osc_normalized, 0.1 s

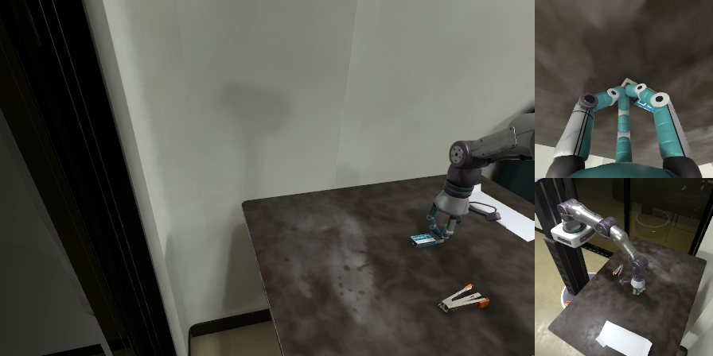R 547 -92 24, 0 0 -100, -4 100 0, 2, tips 0 -5 121, 8 5 122, -8 5 122. Camera 57 498 543, 84 -20 -50, -23 -97 0

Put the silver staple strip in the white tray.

[0.000, 0.002, -0.002, 0.000, 0.000, 0.000, 1.00, 0.000, 0.000, 0.000, 0.000, 0.000, 0.000, 0.000, 0.000, 0.000]
